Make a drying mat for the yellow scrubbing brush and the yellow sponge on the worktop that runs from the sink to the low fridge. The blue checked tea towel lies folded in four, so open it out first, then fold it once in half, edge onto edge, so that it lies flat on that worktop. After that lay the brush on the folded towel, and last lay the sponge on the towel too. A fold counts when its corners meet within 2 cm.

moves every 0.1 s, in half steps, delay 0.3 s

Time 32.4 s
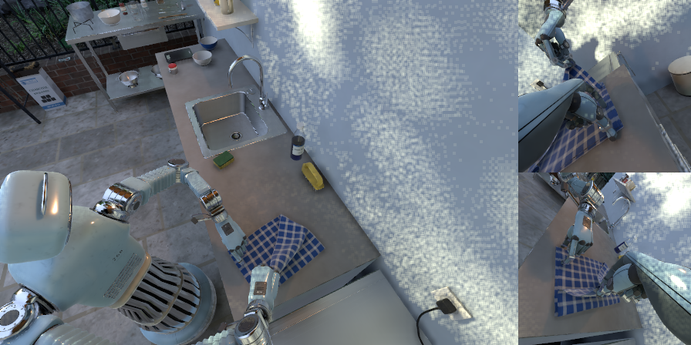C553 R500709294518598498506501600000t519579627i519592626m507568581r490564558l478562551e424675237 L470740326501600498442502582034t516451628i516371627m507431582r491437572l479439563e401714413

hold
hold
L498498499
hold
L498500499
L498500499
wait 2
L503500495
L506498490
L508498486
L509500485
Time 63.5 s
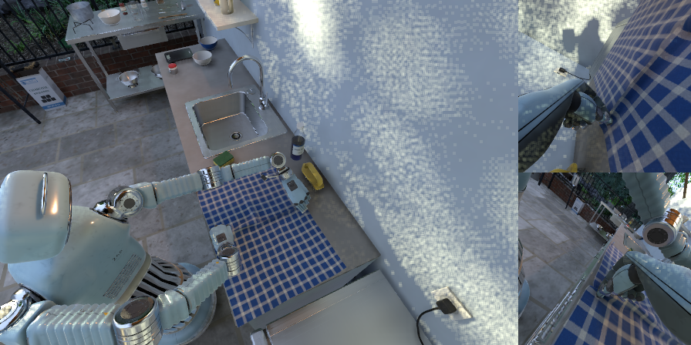C553 R452741340500600500458500591000t518578627i518591626m507570580r491563567l480560559e428660260 L540741379528595513459500591000t517421626i518406626m507428578r490437564l479439556e445698390

Rm500499496r500500496l500500497 Lm500501496r499499497l500499497
Rl500500497 Lm500501496
Rm501499496r500501497l500500497 Lm500501496r499498499l501500498
Rl500501497 Lm500501496r500498499l501500499
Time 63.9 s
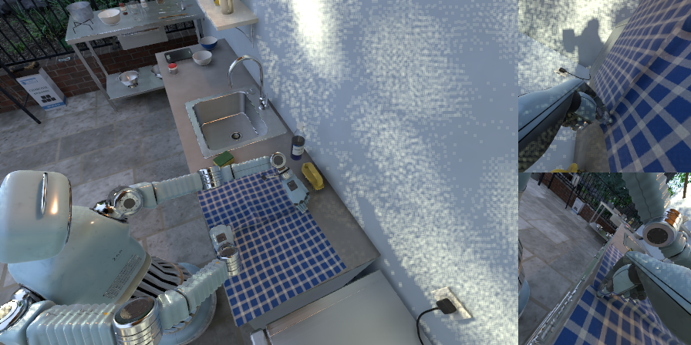C553 R452741340500600500458500591000t518578627i518591626m507571579r490563563l479561555e428660260 L540741379528595513459500591000t517421626i518406626m507427576r491438560l478438553e445698390

Rr499501498 Lr500498499
Rm500499496r499502498l500502498 Lm500501496
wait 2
Rm500499496l501500500
Lm500502498
hold
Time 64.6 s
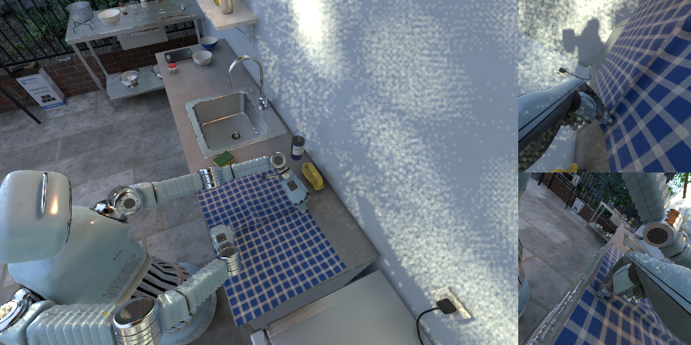C553 R452741340500600500458500591000t518578627i518591626m507571578r490565558l478563551e428660260 L540741379528595513459500591000t517421626i518406626m507427571r490435558l478438551e445698390

Rm501499496
R500496500 L500496500
R499480497 L499480497
R500460496m500499496 L501460494t501482492i504519493m500501497
R501442494 L502440492t501486494i503515495r499499498l500499498
R503428490m500499496 L505426487t500490496i502510497m500500496
R508420479 L511418478t500491497i501508498m500501497
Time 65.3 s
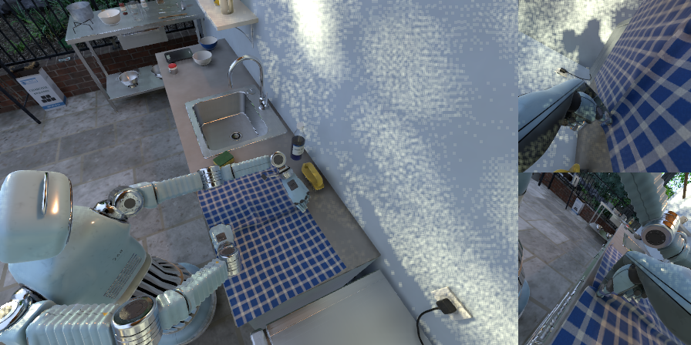C553 R452738340500600500458500591000t518578626i519591626m507572578r490565558l478563551e428659260 L541739378528595513459500591000t517421626i518406626m507427571r490435558l478438551e445698390

R514416469502502501500 L514414469498500499500m500502498r500500501l501501500
R516416461507506500500m500499496 L518414462494494494500
R518418457512510500500 L518418457491490492500t500489496i502510497l501501501
R520420454513512501500 L518420455489490491500t500488496i502511497
